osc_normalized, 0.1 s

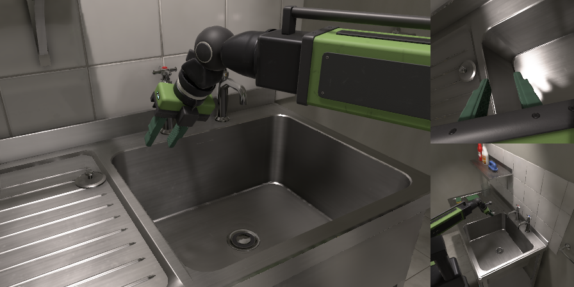R 330 -662 1000, 22 -53 -82, -96 4 -29, 40. Camera 599 25 1349, -45 -77 -44, -86 51 0

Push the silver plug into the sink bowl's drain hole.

[0.000, 0.000, -0.002, 0.000, 0.000, 0.000, 0.26]
